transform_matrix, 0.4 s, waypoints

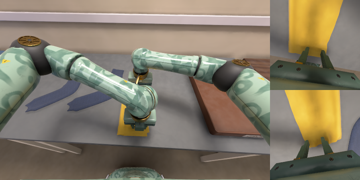R 526 -26 32, 0 0 -100, 6 100 0, 40. L 331 -18 33, 0 0 -100, -5 -100 0, 40. Base. Head 0 52. Camera 176 0 486, 62 0 -79, 0 -100 0
right matrix: -0.998 0.061 0.002 0.526 0.061 0.998 0.003 -0.026 -0.002 0.003 -1.000 0.032; gripper: 0.040
left matrix: 0.999 -0.054 -0.002 0.331 -0.054 -0.999 -0.001 -0.018 -0.002 0.001 -1.000 0.033; gripper: 0.040
base: 0.000 0.000 0.000
head: 0.000 0.906

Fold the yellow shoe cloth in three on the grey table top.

right matrix: -0.998 0.057 -0.002 0.548 0.057 0.998 -0.001 -0.008 0.002 -0.001 -1.000 0.072
left matrix: 0.999 -0.050 -0.004 0.327 -0.050 -0.999 -0.002 0.006 -0.004 0.003 -1.000 0.073
head: 0.002 0.908
